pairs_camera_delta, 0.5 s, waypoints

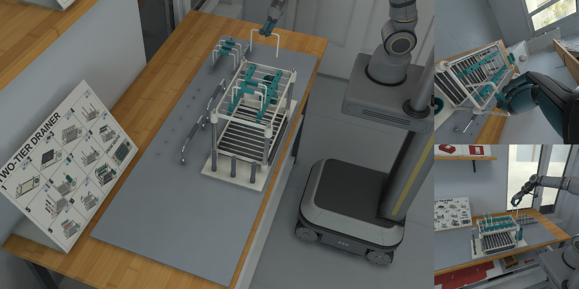R 153 -356 1407, -31 53 79, -37 70 -62, 8, tips 13 29 104, 20 49 105, 5 49 105. Base. Camera 1141, 0 -67 -74

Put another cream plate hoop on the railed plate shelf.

position x=-33 y=+103 z=-94 rotation rx=-0.4 ry=-0.3 rz=+0.2 grip=-8 thumb thumb_x=+1 thumb_y=+11 thumb_z=-4 index index_x=-1 index_y=-6 index_z=-2 middle middle_x=+0 middle_y=-5 middle_z=-2 | base forward=+0 left=+0 turn_left=+0.0
